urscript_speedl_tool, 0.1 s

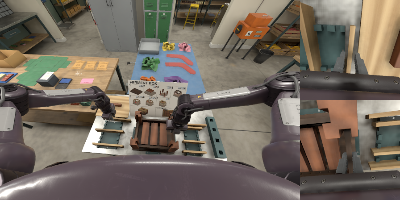R 150 643 202, 1 100 -2, 100 -1 -7, 11. L -285 709 328, 0 100 0, 12 0 99, 22. Base. Head 0 55. Camera 765, 0 82 57, 100 0 0

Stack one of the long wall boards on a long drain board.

speedl(in_tool([0.008, -0.003, 0.144, 0.00, 0.00, 0.00]), a=5) # right
rq_move(255) # right
speedl(in_tool([-0.002, 0.004, 0.037, 0.00, 0.00, 0.00]), a=5) # left
rq_move(204) # left
set_base([0.000, 0.000, 0.00])
set_head([0.00, 0.00])
